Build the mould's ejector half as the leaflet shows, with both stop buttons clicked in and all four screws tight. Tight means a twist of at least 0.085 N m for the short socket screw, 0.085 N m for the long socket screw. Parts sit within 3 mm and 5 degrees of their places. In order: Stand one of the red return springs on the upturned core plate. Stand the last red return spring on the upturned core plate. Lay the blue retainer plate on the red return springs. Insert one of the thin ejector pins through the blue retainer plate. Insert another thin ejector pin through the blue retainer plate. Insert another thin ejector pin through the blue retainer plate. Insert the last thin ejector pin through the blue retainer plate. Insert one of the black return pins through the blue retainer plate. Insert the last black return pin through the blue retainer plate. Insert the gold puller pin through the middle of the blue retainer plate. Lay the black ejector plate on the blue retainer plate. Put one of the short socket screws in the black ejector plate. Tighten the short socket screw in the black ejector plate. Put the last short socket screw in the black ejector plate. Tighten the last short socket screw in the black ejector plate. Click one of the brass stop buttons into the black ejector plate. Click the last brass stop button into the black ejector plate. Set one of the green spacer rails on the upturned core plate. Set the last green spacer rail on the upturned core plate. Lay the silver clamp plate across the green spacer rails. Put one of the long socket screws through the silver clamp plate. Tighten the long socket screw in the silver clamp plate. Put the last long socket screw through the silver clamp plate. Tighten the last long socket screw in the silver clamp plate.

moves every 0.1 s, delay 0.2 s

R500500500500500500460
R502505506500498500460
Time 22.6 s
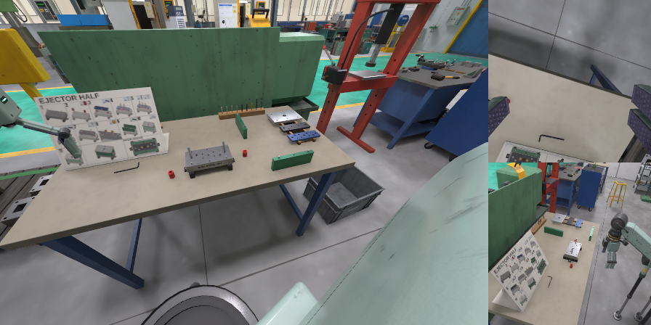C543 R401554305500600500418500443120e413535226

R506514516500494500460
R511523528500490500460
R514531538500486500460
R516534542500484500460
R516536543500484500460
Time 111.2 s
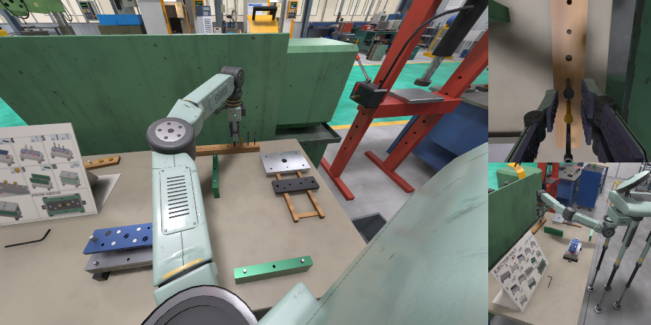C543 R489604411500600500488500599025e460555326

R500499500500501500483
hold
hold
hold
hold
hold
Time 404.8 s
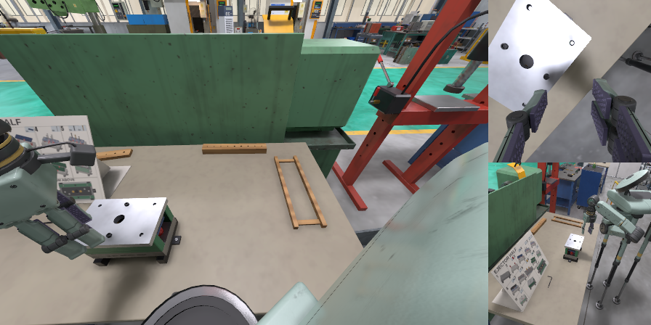C543 R431567282500600500565500424050e420542200

hold
hold
hold
hold
hold
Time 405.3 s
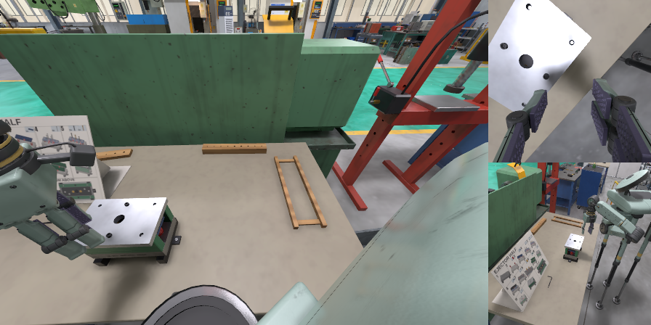C543 R431567282500600500565500424050e420542200

hold
hold
hold
hold
hold
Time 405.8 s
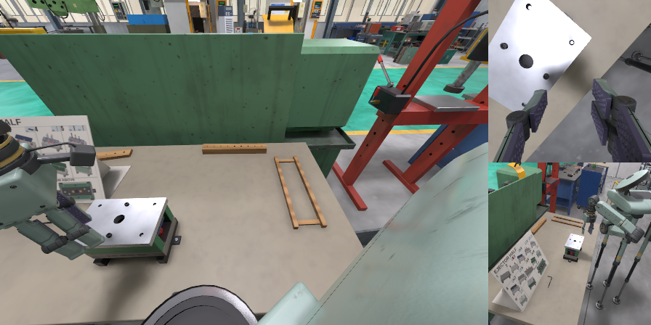C543 R431567282500600500565500424050e420542200

done
